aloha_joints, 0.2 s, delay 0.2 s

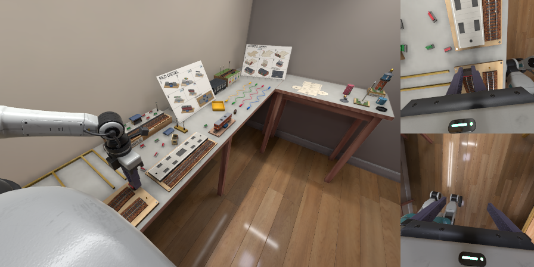R joints -9 135 34 111 138 -90 39, 343 -276 376, 0 0 -100, 0 -100 0, 128. L joints 68 101 -93 122 -100 68 23, 275 459 37, 0 1 -100, 0 -100 -1, 25. Torso joints 322. Base. Head 37 39. Camera 136 49 555, 62 47 -63, 60 -80 0
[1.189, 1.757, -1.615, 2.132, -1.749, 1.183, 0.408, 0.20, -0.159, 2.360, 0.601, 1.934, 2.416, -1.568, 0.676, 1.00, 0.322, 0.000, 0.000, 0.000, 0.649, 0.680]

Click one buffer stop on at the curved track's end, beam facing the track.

[1.181, 1.758, -1.624, 2.130, -1.755, 1.161, 0.408, 0.00, -0.161, 2.366, 0.605, 1.926, 2.421, -1.571, 0.675, 1.00, 0.320, 0.000, 0.000, 0.000, 0.648, 0.679]
